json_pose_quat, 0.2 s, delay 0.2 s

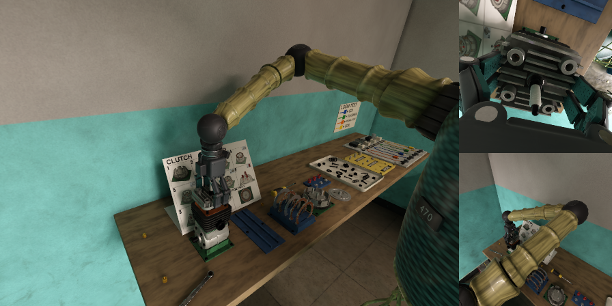R 639 -219 216, 0 0 -100, -77 64 0, 100. Base. Camera 453 347 642, 21 -89 -41, -97 -24 4
{"arm": {"position": [0.639, -0.219, 0.216], "rotation": [0.000, -0.427, 0.904, 0.000], "gripper": 0.100}, "base": [0.000, 0.000, 0.000]}

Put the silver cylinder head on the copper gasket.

{"arm": {"position": [0.640, -0.219, 0.206], "rotation": [0.001, -0.426, 0.905, -0.001], "gripper": 0.088}}
